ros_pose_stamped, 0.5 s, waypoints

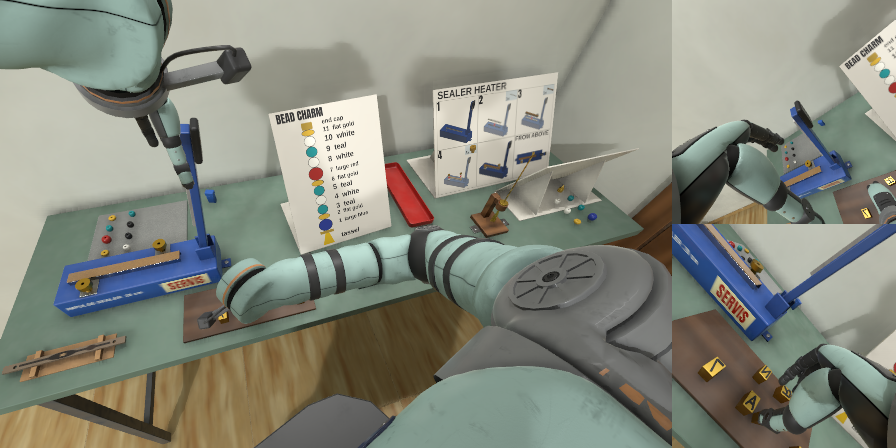R 425 -106 75, 0 -1 -100, 95 -30 0, 22, tips 13 15 105, 13 63 105, 5 37 62. L 435 -74 426, 0 0 -100, -100 0 0, 81, tips 13 10 103, 18 -89 104, 3 -90 105. Base. Camera 80 -47 661, 52 -40 -76, -59 -81 3
right_pose: {position: {x: 0.4248, y: -0.1061, z: 0.0746}, orientation: {x: 0.805, y: 0.593, z: -0.002, w: 0.004}}
right_gripper: {position: 0.0219}
right_thumb: {thumb_x: 0.0131, thumb_y: 0.0154, thumb_z: 0.1048}
right_index: {index_x: 0.0128, index_y: 0.0630, index_z: 0.1053}
right_middle: {middle_x: 0.0051, middle_y: 0.0367, middle_z: 0.0619}
left_pose: {position: {x: 0.4345, y: -0.0740, z: 0.4262}, orientation: {x: -0.707, y: 0.707, z: 0.000, w: 0.000}}
left_gripper: {position: 0.0806}
left_thumb: {thumb_x: 0.0127, thumb_y: 0.0103, thumb_z: 0.1033}
left_index: {index_x: 0.0178, index_y: -0.0890, index_z: 0.1043}
left_middle: {middle_x: 0.0034, middle_y: -0.0895, middle_z: 0.1052}
base: {forward: 0.0000, left: 0.0000, turn_left: 0.000}

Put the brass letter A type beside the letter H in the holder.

right_pose: {position: {x: 0.4262, y: -0.1004, z: 0.0600}, orientation: {x: 0.805, y: 0.593, z: 0.001, w: 0.002}}
right_gripper: {position: 0.0216}
right_thumb: {thumb_x: 0.0133, thumb_y: 0.0149, thumb_z: 0.1048}
right_index: {index_x: 0.0128, index_y: 0.0629, index_z: 0.1053}
right_middle: {middle_x: 0.0050, middle_y: 0.0371, middle_z: 0.0621}
left_pose: {position: {x: 0.4345, y: -0.0743, z: 0.4262}, orientation: {x: -0.707, y: 0.707, z: -0.001, w: 0.000}}
